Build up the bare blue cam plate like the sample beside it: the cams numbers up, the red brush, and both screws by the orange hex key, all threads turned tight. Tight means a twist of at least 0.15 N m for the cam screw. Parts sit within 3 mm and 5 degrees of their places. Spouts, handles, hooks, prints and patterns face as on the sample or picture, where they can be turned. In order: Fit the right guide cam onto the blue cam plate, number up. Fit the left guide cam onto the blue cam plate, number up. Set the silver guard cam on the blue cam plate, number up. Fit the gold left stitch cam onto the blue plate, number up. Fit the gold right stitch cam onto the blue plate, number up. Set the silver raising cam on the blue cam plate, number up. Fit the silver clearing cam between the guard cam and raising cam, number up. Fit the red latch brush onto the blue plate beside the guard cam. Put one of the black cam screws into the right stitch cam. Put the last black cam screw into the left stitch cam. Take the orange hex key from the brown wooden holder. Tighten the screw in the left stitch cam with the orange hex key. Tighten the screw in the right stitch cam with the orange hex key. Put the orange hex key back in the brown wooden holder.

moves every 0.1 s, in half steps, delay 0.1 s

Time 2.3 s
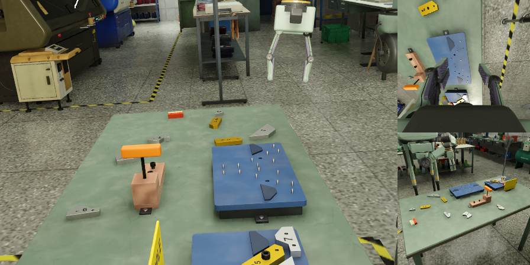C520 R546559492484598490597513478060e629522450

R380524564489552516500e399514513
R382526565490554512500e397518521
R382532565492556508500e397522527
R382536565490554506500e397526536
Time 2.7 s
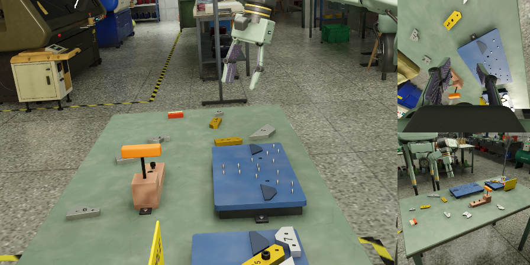C520 R521564506471595491579519442056e606524454

R387538564491550504500e399528543
R389544565490550497500e396532552
R392550561491548487500e389534571
R394556560494546476500e385536593
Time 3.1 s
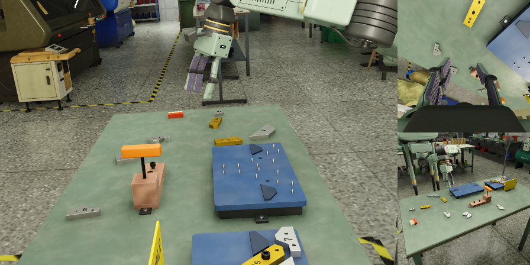C520 R496572520469595497551514415056e583530464

R403560556496540468500e389538610
R416560549496534468500e402540620
R428566544499528475500e417540620
R436576543499524481500
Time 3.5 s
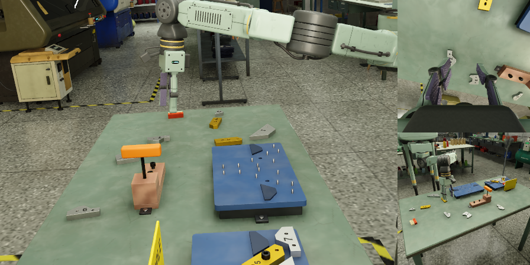C520 R475584532490600500525502403056e559538488

R455566529499516489500
R473544513
R489520501
R496508499
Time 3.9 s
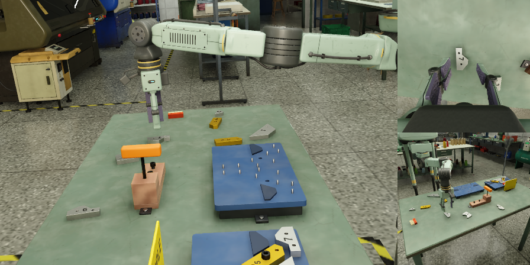C520 R465598539501600500513500401056e549546507

hold
hold
hold
R499516502
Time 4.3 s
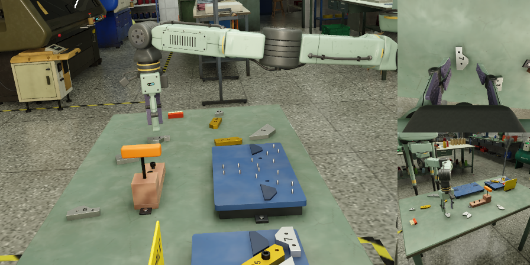C520 R465599539500600500513500401056e549546507

R498534506500502500500
R496546505
R497546503500500500465
R499532502
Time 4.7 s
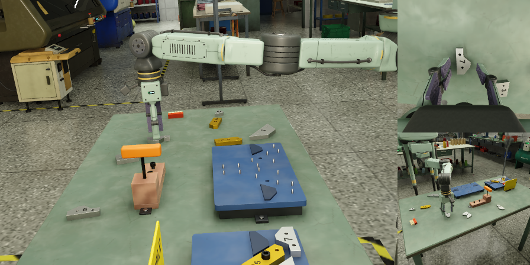C520 R464606540500600500512500401056e548550507

R502516501
R500506500
hold
hold
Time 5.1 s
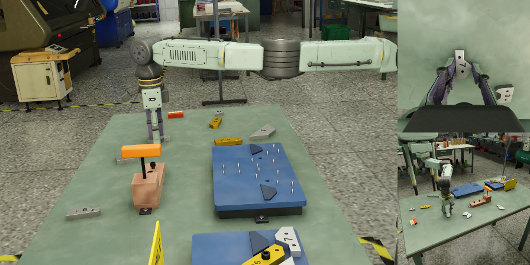C520 R464609540500600500513500401033e548552506

hold
hold
hold
R502488499
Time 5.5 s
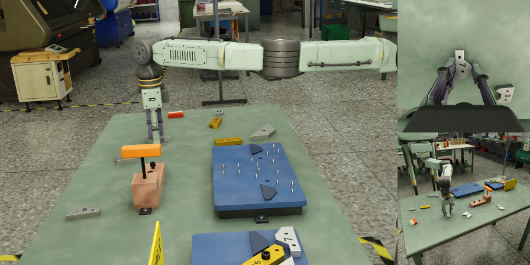C520 R464609540500600500513500401032e548552506

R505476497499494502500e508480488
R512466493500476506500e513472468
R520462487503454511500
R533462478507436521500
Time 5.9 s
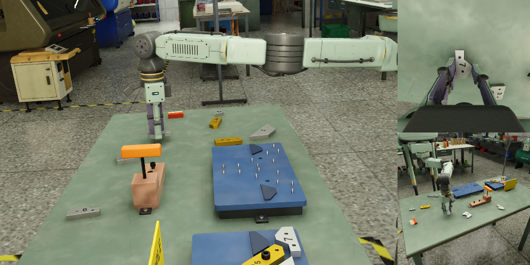C520 R466604539497600500525501403032e549549503

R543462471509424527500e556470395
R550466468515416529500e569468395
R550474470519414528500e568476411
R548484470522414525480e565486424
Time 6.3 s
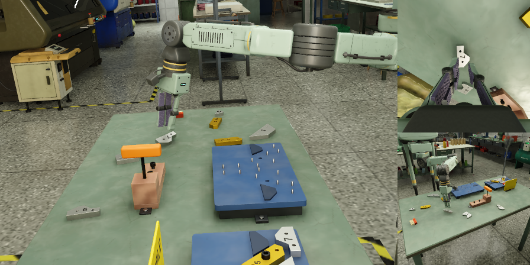C520 R475597533476597500572518433021e561543482

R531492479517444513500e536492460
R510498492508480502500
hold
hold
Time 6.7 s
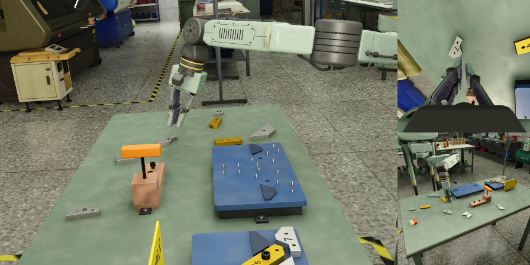C520 R481595529467594500587531462003e570541471

hold
R495496505497508495540
R489492509494516490540
R481494516492530475540
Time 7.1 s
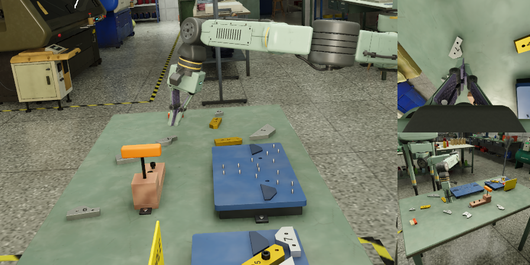C520 R480595530469595500587528459001e569541472

R474498520490546460540
R470510525492558461540
R472520525495560467536
R481520516497544482500e464514561
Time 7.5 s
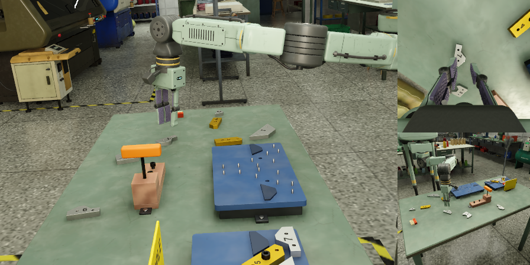C520 R474595534495600501570504429033e558543487

R490514508499522496500e487500525
R496508501e496498505
R498504499499502502500e498502499
R498500499
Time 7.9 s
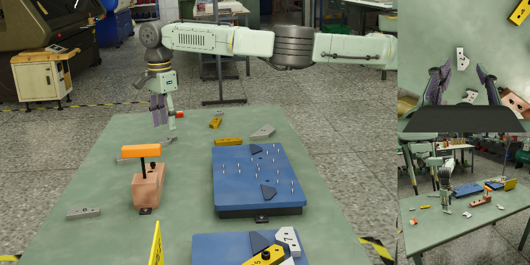C520 R472598536501600500559500419056e553544496

hold
hold
hold
R498516499
R496532499
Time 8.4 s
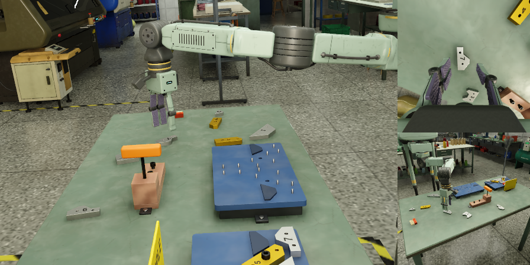C520 R472598536500600500558500419056e553545496

R496544501
R498544501500500500465
R500532500
R501516498
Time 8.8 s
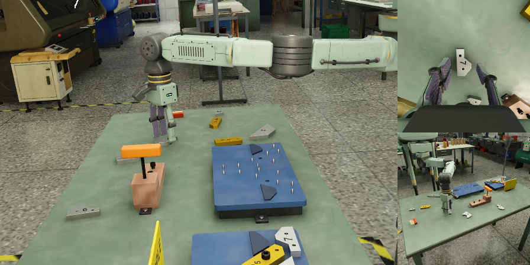C520 R471607536500600500558500419055e552549496

hold
R500502500
hold
hold
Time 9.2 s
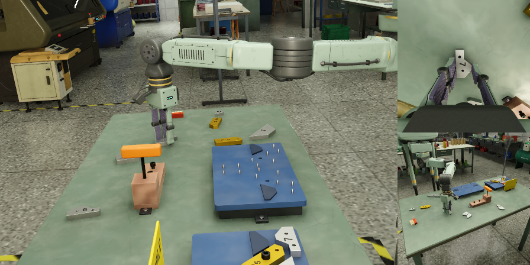C520 R471609536500600500558500419033e552550495

hold
hold
R502488501500498500500
R505476497499492502500
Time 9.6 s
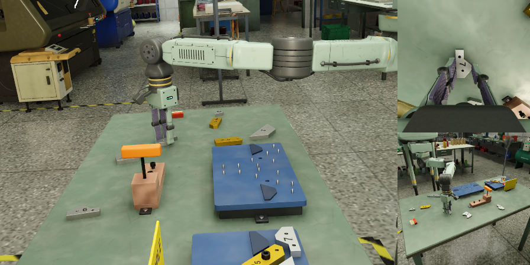C520 R472608536500600500559500419032e552550495

R513464491500474508500e519474470
R523460486502452515500e533466447
R534460476508432523500e553466421
R543462471512420530500e569468407
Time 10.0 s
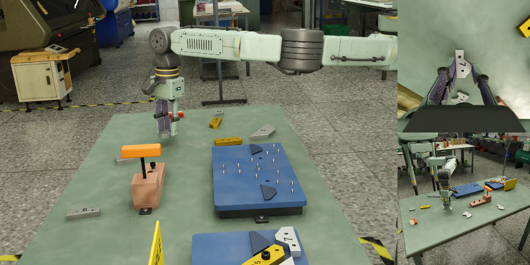C520 R475601534491600500577507437032e556546489

R551468466516414533500e577472409
R552474469521412531500e575478423
R552480469525408522500e567482440
R553484467530406512500e556484455
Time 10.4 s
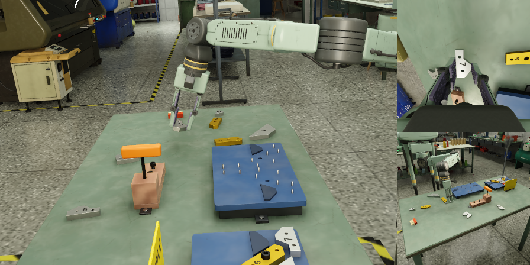C520 R486595527467594499594533498032e572539470

R550486468532408505500e547490465
R550488470533408501500e541494472
R548490470531406500500e540494474
R548492468531406500500e540494476
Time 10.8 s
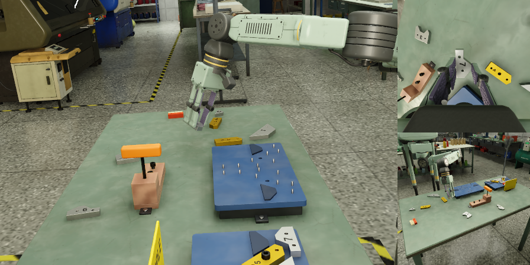C520 R497592520465594497570528566032e584537461

R550494468531406500500e545496473
R550494470531406502500e544496477
R550496470531406502500e546496477
R550496468531406502500e548496478
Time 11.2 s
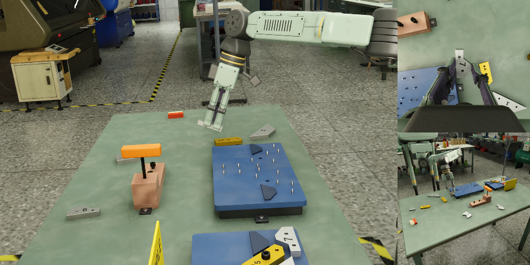C520 R508591513466594494507509599032e593536455

R552496469529406500500e547494480
R553498467528408495500e544492485
R557500466526406489500e539490488
R557502466526408482500e533488493
